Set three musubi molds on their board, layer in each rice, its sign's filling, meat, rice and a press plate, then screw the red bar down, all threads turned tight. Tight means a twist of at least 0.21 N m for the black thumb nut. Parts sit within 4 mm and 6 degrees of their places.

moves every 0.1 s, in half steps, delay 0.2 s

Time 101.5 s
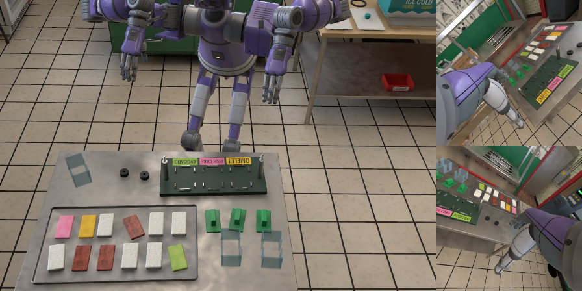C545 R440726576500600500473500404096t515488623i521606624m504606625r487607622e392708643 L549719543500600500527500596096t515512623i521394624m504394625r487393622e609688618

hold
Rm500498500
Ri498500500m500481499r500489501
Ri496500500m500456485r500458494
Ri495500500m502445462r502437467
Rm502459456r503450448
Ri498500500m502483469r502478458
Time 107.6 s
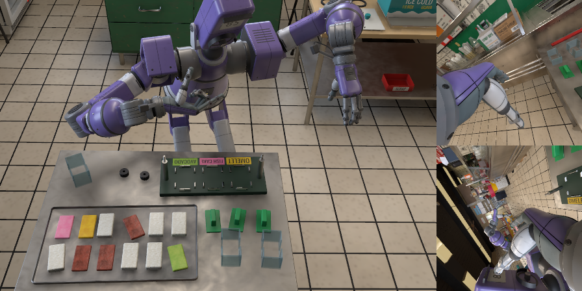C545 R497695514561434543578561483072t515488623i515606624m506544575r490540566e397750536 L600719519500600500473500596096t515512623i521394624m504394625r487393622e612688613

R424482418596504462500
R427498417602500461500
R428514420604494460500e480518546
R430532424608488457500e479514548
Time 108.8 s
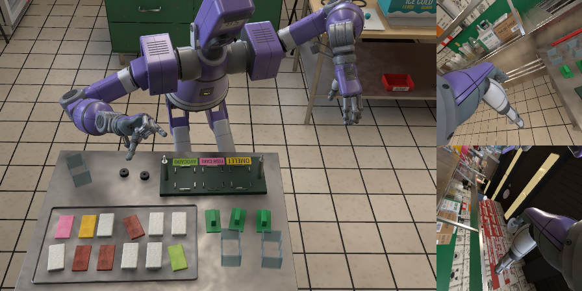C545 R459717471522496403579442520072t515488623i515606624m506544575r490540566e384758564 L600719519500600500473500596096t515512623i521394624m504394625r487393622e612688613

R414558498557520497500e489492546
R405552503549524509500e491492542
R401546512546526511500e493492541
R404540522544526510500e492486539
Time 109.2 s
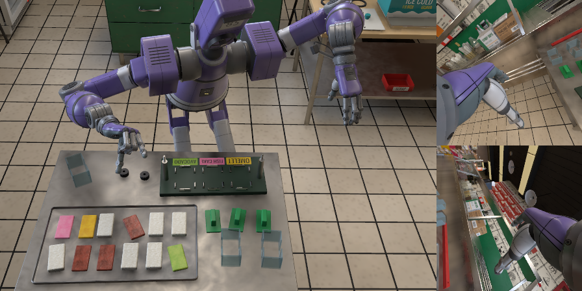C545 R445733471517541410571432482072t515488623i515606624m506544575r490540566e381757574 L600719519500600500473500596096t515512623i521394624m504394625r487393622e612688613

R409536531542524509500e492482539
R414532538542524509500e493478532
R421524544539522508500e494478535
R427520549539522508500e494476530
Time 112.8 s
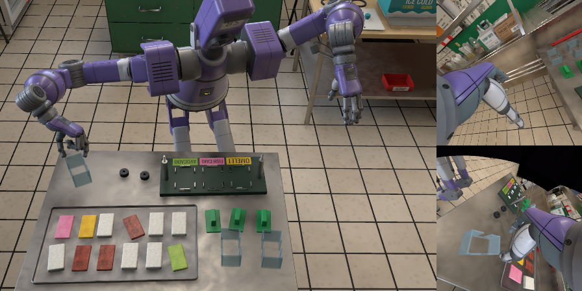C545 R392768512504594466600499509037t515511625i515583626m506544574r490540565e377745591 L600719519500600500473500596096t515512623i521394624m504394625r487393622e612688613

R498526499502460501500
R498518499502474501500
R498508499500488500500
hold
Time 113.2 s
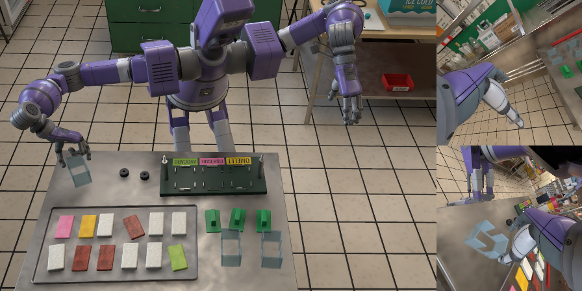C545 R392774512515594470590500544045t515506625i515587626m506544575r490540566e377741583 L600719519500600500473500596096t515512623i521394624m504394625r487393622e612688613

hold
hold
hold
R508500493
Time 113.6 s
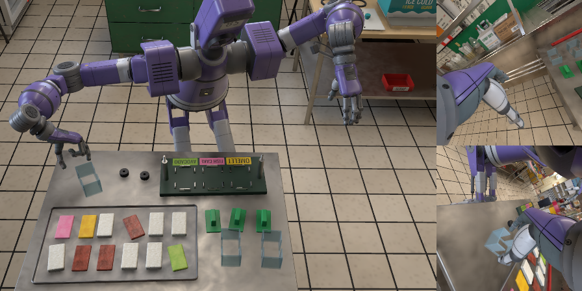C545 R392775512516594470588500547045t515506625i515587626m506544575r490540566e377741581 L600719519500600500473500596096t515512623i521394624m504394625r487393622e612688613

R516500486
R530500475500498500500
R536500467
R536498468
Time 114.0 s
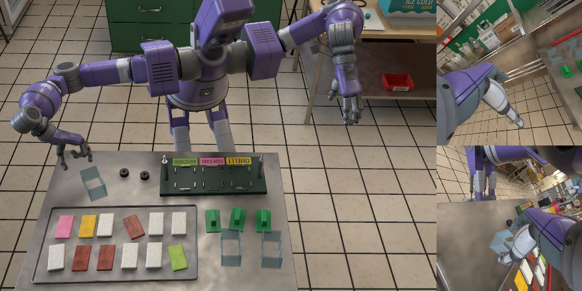C545 R394775510516594470588500547045t515506625i515587626m506544575r490540566e377740580 L600719519500600500473500596096t515512623i521394624m504394625r487393622e612688613

R524500478
hold
R504500497
hold
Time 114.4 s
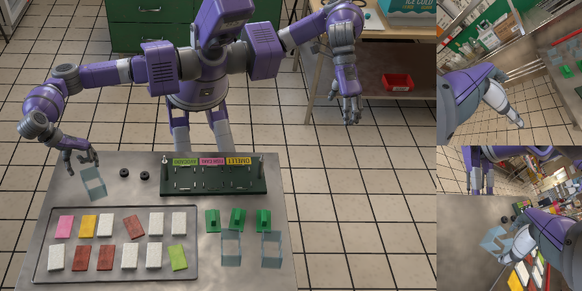C545 R400775505516594470588500547045t515506625i515587626m506544575r490540566e377739575 L600719519500600500473500596096t515512623i521394624m504394625r487393622e612688613

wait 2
R503500490
R507500477
R513500455
R518500435
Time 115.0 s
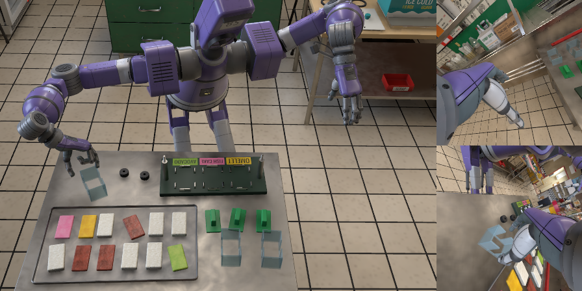C545 R401775503517594470588500547045t515506625i515587626m506544575r490540566e377739574 L600719519500600500473500596096t515512623i521394624m504394625r487393622e612688613

R523500416
R527500413
R528500451499498502500
R525500499
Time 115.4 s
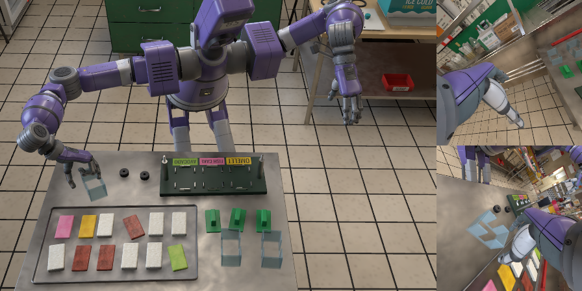C545 R405775489517594470588499547045t515506625i515587626m506544575r490540566e380734562 L600719519500600500473500596096t515512623i521394624m504394625r487393622e612688613

R515500543
R502498563
R497500556
R498500537
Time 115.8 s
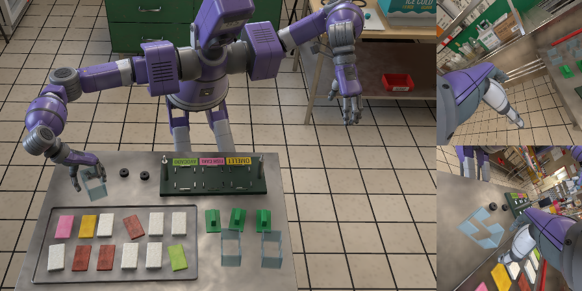C545 R409775490516594470588500548045t515506625i515587626m506544575r490540566e381732560 L600719519500600500473500596096t515512623i521394624m504394625r487393622e612688613

R499500515
R500500504
hold
hold
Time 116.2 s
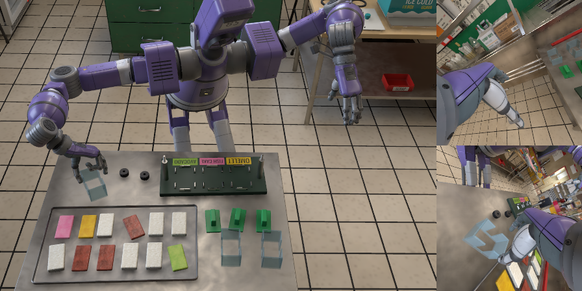C545 R408775497516594470588500548045t515506625i515587626m506544575r490540566e378736568 L600719519500600500473500596096t515512623i521394624m504394625r487393622e612688613

hold
R500510500
R500520500t500502500i500498500
R497532501t500504500i500496500
R497538501t500504500e498498504
R499536502t500504500i500496500e498496504
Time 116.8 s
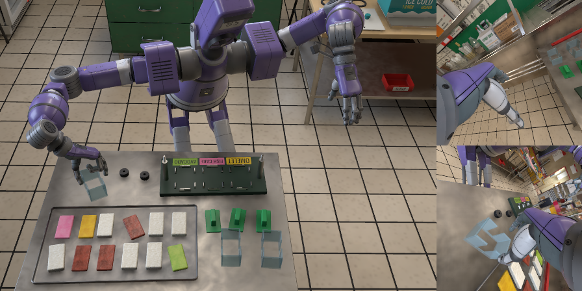C545 R408777497516594470588500548044t515507625i515586626m506544575r490540566e378737568 L600719519500600500473500596096t515512623i521394624m504394625r487393622e612688613

R500524500t500503500i500496500
R501512498t500503500i500496500
Rt500503500i500496500
Rt500499500i500499500
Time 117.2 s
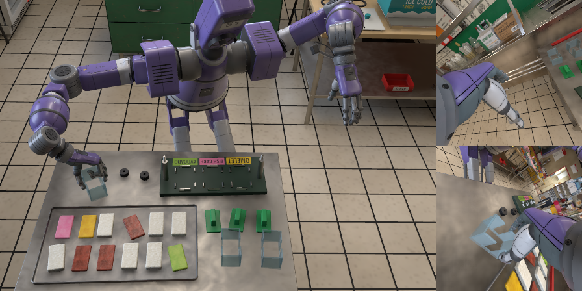C545 R408783497516594470588500548037t515511625i515582626m506544575r490540566e378736568 L600719519500600500473500596096t515512623i521394624m504394625r487393622e612688613

R500500500t500505499i500494499m500500498r500500499
Rt501511499i501489499m500500497r500500497
R500498500t501515498i501486498m500500497
R500494500m500500497r500500497
R500486500t500516498i501485498m500500497r500500497
R504476495m500500497
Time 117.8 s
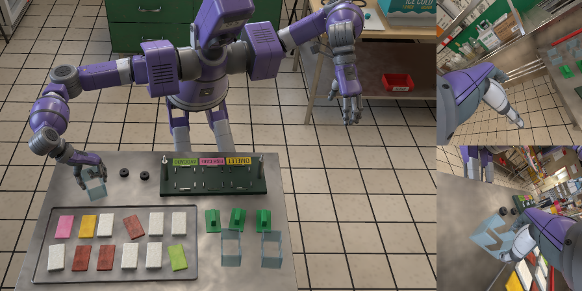C545 R408784497516594470588500548034t515512624i515579625m506544572r490540563e378736568 L600719519500600500473500596096t515512623i521394624m504394625r487393622e612688613

R516464477m500500497r500500497
R531456455
R548468430m500500497r500501497
R557488416
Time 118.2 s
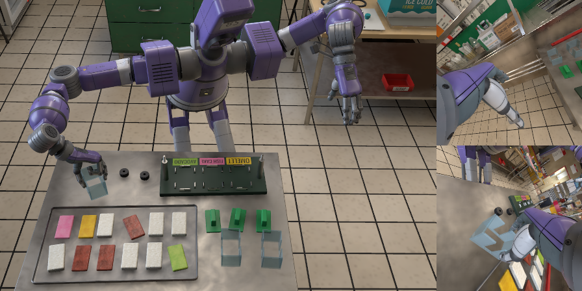C545 R410778494517594470588500548034t515513624i515579625m506544568r490540560e379735567 L600719519500600500473500596096t515512623i521394624m504394625r487393622e612688613

R563498408t501515499m500500497r500501498
R564500405
R566500406m500501498r500501499
R569500414498502499500
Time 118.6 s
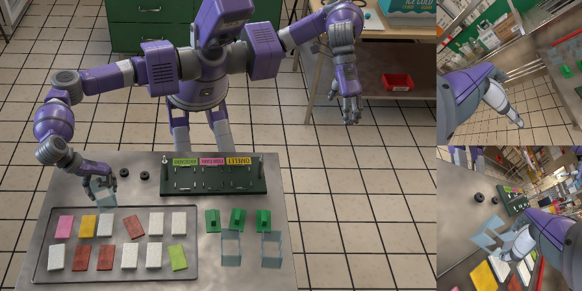C545 R422775477516594471588500548034t515513624i515579625m506544565r490541557e385729550 L600719519500600500473500596096t515512623i521394624m504394625r487393622e612688613

R583498431500506500500
R595496455500510500500e540496455
R601492494499512502500
R601490530497514501500
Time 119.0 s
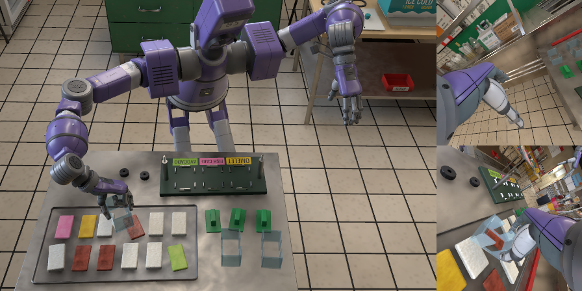C545 R435775462516594471588499547035t515513624i515579625m506545563r490542556e398724532 L600719519500600500473500596096t515512623i521394624m504394625r487393622e612688613

R594488557498516499500
R592490572501518498500
R587490573501518498500
R586490575501516498500
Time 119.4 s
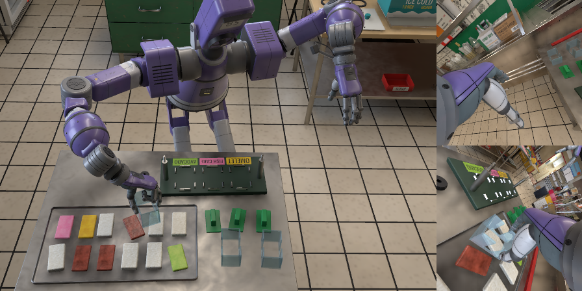C545 R458773467512594469593500537035t515513625i515579625m506545563r490542556e398722533 L600719519500600500473500596096t515512623i521394624m504394625r487393622e612688613

R587488576501516498500
R587490573503516499500
R588490574503516499500
R590490575502516501500e520476483
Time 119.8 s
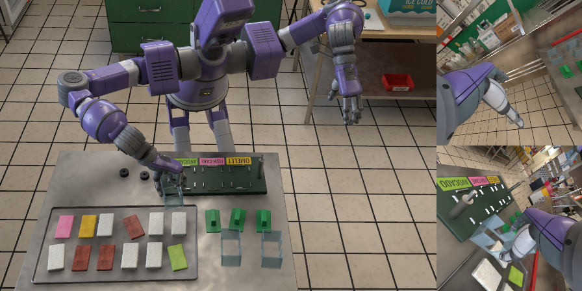C545 R476771482508594468597500525035t515513625i515579625m506545563r490542556e395720537 L600719519500600500473500596096t515512623i521394624m504394625r487393622e612688613

R588490574502518501500e532466476
R585492573503518499500
R580498568501516498500
R568506558501514498500
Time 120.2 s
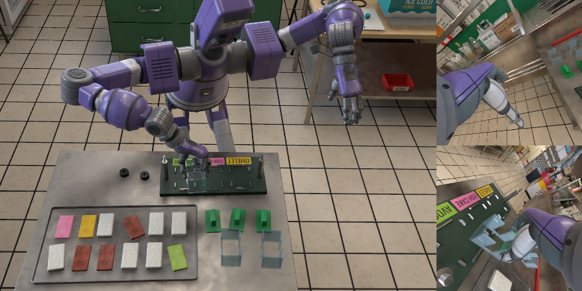C545 R494769497503595468599501513035t515513625i515579625m506545563r490542556e399714534 L600719519500600500473500596096t515512623i521394624m504394625r487393622e612688613

R541518535
R517524515503504499500
R503518504
hold
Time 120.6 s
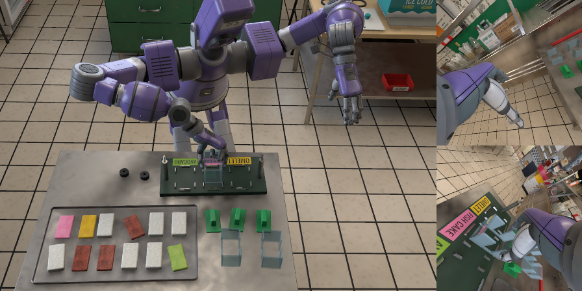C545 R505771507501595468600501506035t515513625i515579625m506545563r490542556e409706528 L600719519500600500473500596096t515512623i521394624m504394625r487393622e612688613

hold
hold
hold
R501502498503500499500
R501508498504500500500
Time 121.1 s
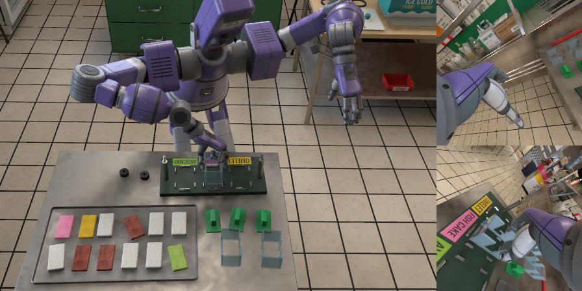C545 R506773507501595468600500505035t515513625i515579625m506545563r490542556e410706527 L600719519500600500473500596096t515512623i521394624m504394625r487393622e612688613

R501518498506500501500
R501526498506502501500
R500526500
R500520500502500501500t501512499i501488499r500501500
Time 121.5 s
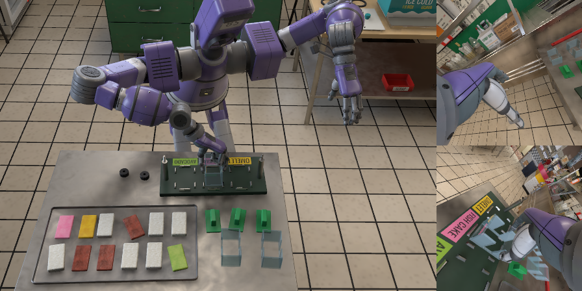C545 R506775507501596472600500505035t515513625i515579625m506545563r490542556e410707526 L600719519500600500473500596096t515512623i521394624m504394625r487393622e612688613

R500510500t500504500i500496500r500501500
Rt500499500i500501500r500499500
Rt500499500i500501500r500499500
Rt500498500i500502500
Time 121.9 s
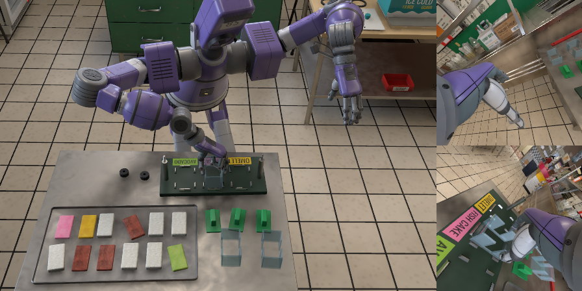C545 R506779507501596473600501505037t515511625i515581625m506545563r490542556e411708525 L600719519500600500473500596096t515512623i521394624m504394625r487393622e612688613

Rt500498500i500502500
Rt500495500i500506500m500500502r500500501
Rm500499505r500499505
Rm500500506r500498506
Rm500500506r500498506
Rm500500505r500499505
Rm500499504
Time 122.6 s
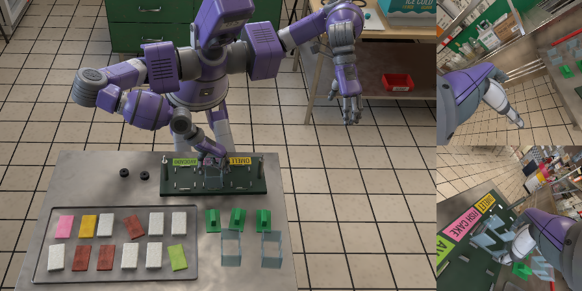C545 R506779507501596473600501505045t515506625i515587625m506544568r490541561e411708525 L600719519500600500473500596096t515512623i521394624m504394625r487393622e612688613

Rm500499503
hold
hold
R500488500
R499474502
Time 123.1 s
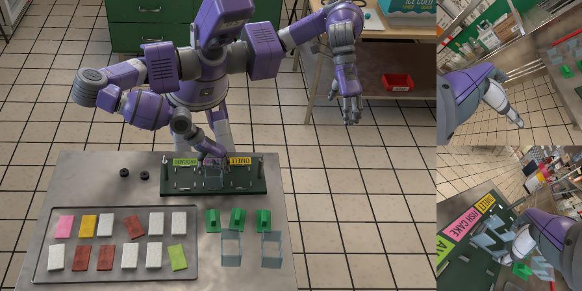C545 R506779507501596473600501505045t515505625i515587625m506543574r490540565e411708525 L600719519500600500473500596096t515512623i521394624m504394625r487393622e612688613

R500448500e489486513
R500428500
R500410500
R500400500
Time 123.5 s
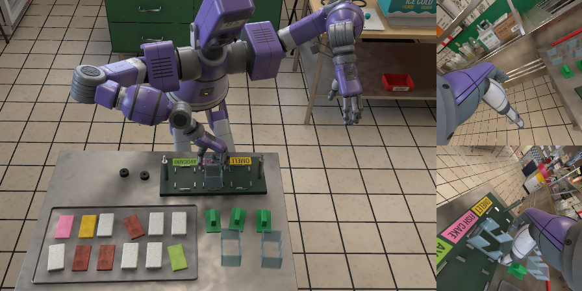C545 R506773507501596473600500505045t515505625i515587625m506543574r490540565e410707526 L600719519500600500473500596096t515512623i521394624m504394625r487393622e612688613

R500404500
R500416500
R500438500
R501462498
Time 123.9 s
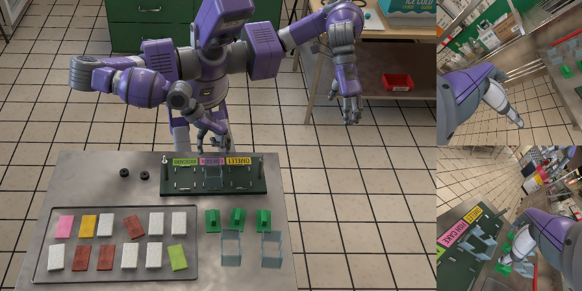C545 R506752507501596473600500505045t515505625i515587625m506543574r490540565e409700531 L600719519500600500473500596096t515512623i521394624m504394625r487393622e612688613

R502482501
hold
R500500500
hold
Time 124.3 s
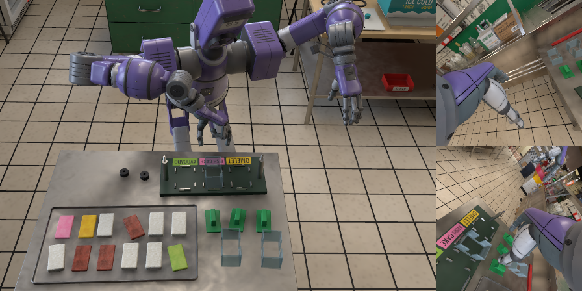C545 R506745507501596473600501505045t515505625i515587625m506543574r490540565e409697533 L600719519500600500473500596096t515512623i521394624m504394625r487393622e612688613

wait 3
R498498499
R493496496497500501500
R487494494495498502500
R482492491492498503500
R477488489490498502500e484494519
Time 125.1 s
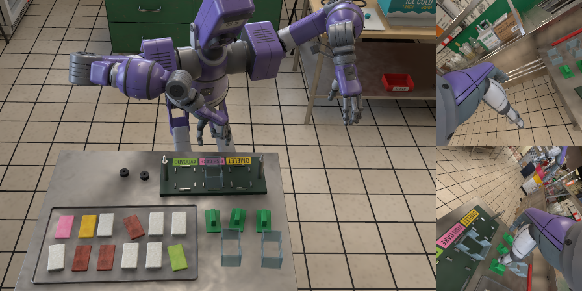C545 R505745507501596473600501505045t515505625i515587625m506543574r490540565e409697533 L600719519500600500473500596096t515512623i521394624m504394625r487393622e612688613

R471486486489498504500e481490524
R467482486488496503500e480490528
R463480484488496503500e477494529
R459476484485494504500e472494535
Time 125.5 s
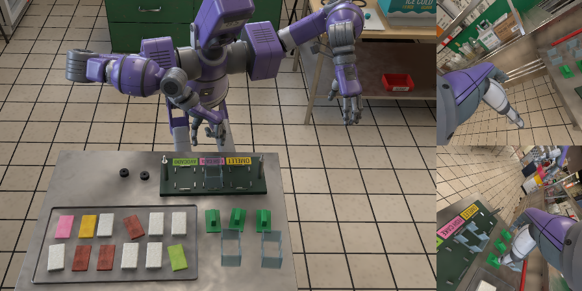C545 R501743505500594467600502506045t515505625i515587625m506543574r490540565e406696536 L600719519500600500473500596096t515512623i521394624m504394625r487393622e612688613

R456476485482494505500e473496536
R452472488482494505500e469500541
R450470489481492502500e467504544
R449470491481490502500e465508543
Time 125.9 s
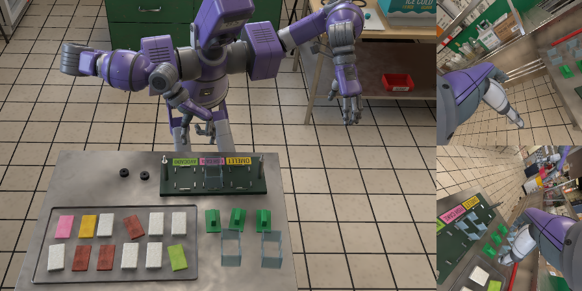C545 R492738501499590456599506510045t515505625i515587625m506543574r490540565e400695543 L600719519500600500473500596096t515512623i521394624m504394625r487393622e612688613

R448470492479490501500e467512544
R450472493479488501500e467516544
R451472496478486500500e465526543
R455470500478482500500e467530540
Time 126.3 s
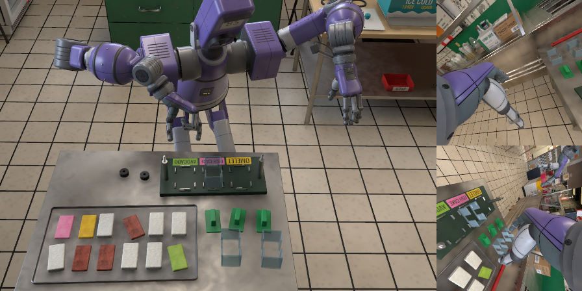C545 R482731498501583444598509515045t515505625i515587625m506543574r490540565e393697552 L600719519500600500473500596096t515512623i521394624m504394625r487393622e612688613

R460472505477480498500e469538536
R466472506475478497500e471540532
R473476509475476497500e474544525
R481476511472472498500e480544519
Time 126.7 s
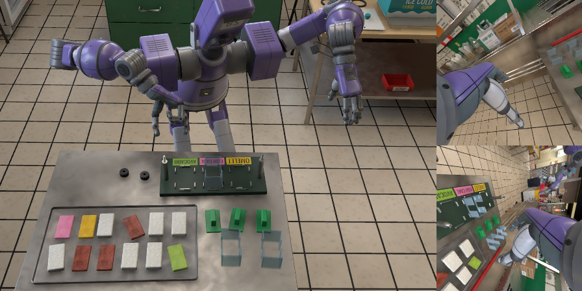C545 R473725498510573432596511526045t515505625i515587625m506543574r490540565e386704560 L600719519500600500473500596096t515512623i521394624m504394625r487393622e612688613

R489478513471470495500e483550512
R495478511470470492500e488554503
R493482496477476489500e492568485
R484498463496496480500e502584459
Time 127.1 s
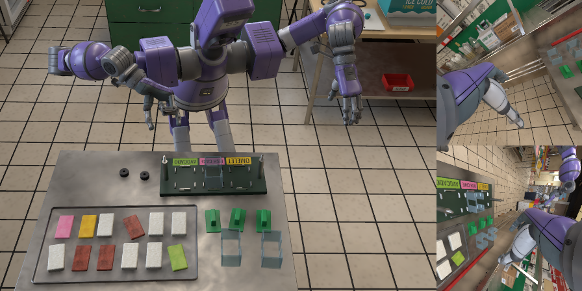C545 R469719500526558423590514541045t515505625i515587625m506543574r490540565e381714564 L600719519500600500473500596096t515512623i521394624m504394625r487393622e612688613

R480526423523518471500e516598435
R487552400546534469500e536598417
R508566397556538472500e550588411
R532572398559536475500e566578406
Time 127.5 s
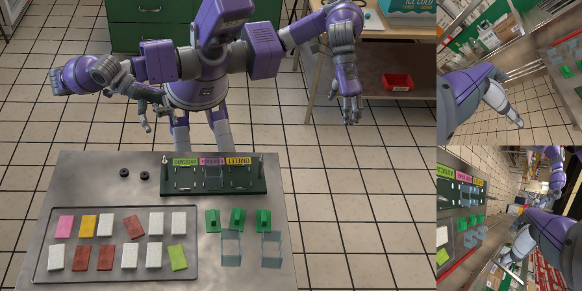C545 R467719493537551422589503545045t515505625i515587625m506543574r490540565e382731557 L600719519500600500473500596096t515512623i521394624m504394625r487393622e612688613

R552568398558534477500e580564405
R571558401552530481500
R590552404548526483500
R603544412544522488500
